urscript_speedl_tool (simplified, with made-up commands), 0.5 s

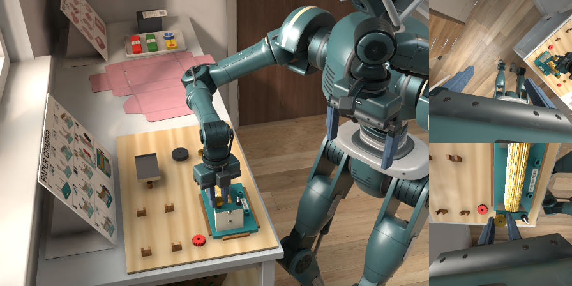R -27 937 1048, 0 100 -1, 89 0 45, 24. L 239 587 789, 0 100 0, -66 0 75, 110. Base. Camera 1065, -2 58 81, 100 4 0

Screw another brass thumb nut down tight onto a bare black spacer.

right: speedl(in_tool([-0.001, 0.001, 0.000, 0.00, 0.00, 0.01]), a=5)
right: rq_move(164)
left: speedl(in_tool([0.000, 0.000, 0.000, 0.00, 0.00, 0.00]), a=5)
left: rq_move(0)
set_base([0.000, 0.000, 0.000])
